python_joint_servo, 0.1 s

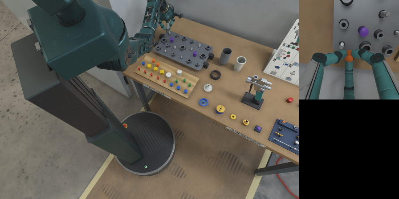R joints -47 41 61 -26 -73 -138, 500 382 80, -1 -1 -100, -99 -10 1, 12, tips 0 -14 152, 12 7 152, -13 7 152. Torso joints 680. Base. Camera 44 -425 981, 11 43 -90, 86 -49 -13
arm.servo_j([-0.820, 0.722, 1.071, -0.460, -1.274, -2.408])
arm.gripper.move(0.012)
arm.move_thumb(0.000, -0.014, 0.152)
arm.move_index(0.012, 0.007, 0.152)
arm.move_middle(-0.013, 0.007, 0.152)
torso.move(0.680)
base.move(0.000, 0.000, 0.000)

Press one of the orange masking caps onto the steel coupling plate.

arm.servo_j([-0.805, 0.791, 0.931, -0.467, -1.191, -2.387])
arm.gripper.move(0.000)
arm.move_thumb(0.000, -0.006, 0.148)
arm.move_index(0.002, 0.001, 0.147)
arm.move_middle(-0.002, 0.002, 0.146)
